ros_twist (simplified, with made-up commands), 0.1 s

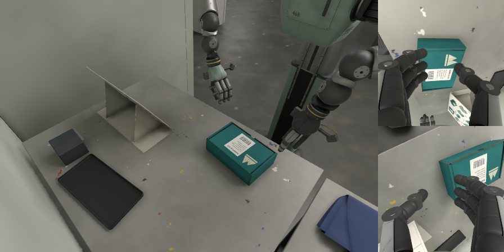R 532 -69 978, 3 41 -91, 13 90 41, 45, tips 0 -32 145, 23 30 147, 0 30 146, -23 31 147. L 543 287 997, 22 -16 -96, 98 8 20, 45, tips 0 32 145, 23 -31 147, 0 -31 147, -23 -31 147. Base. Camera 1092 488 1583, -40 -58 -71, -81 59 -3

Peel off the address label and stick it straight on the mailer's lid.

right_twist: {linear: {x: -0.009, y: 0.001, z: 0.003}, angular: {x: 0.00, y: 0.00, z: 0.00}}
right_gripper: {position: 0.045}
right_thumb: {thumb_x: 0.000, thumb_y: 0.000, thumb_z: 0.000}
right_index: {index_x: 0.000, index_y: 0.000, index_z: 0.000}
right_middle: {middle_x: 0.000, middle_y: 0.000, middle_z: 0.000}
right_ring: {ring_x: 0.000, ring_y: 0.000, ring_z: 0.000}
left_twist: {linear: {x: 0.000, y: 0.000, z: 0.000}, angular: {x: 0.00, y: 0.00, z: 0.00}}
left_gripper: {position: 0.046}
left_thumb: {thumb_x: 0.000, thumb_y: 0.000, thumb_z: 0.000}
left_index: {index_x: 0.000, index_y: 0.000, index_z: 0.000}
left_middle: {middle_x: 0.000, middle_y: 0.000, middle_z: 0.000}
left_ring: {ring_x: 0.000, ring_y: 0.000, ring_z: 0.000}
cmd_vel: {linear: {x: 0.000, y: 0.000}, angular: {z: 0.00}}
